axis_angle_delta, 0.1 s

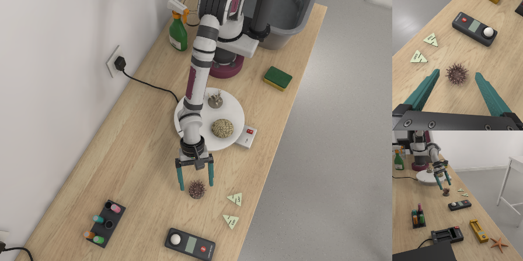R 523 119 72, 43 28 -86, 54 -84 0, 80. Camera 729 202 983, -38 -16 -91, -41 91 1

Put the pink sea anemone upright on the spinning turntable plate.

position: 0.0 0.0 0.0
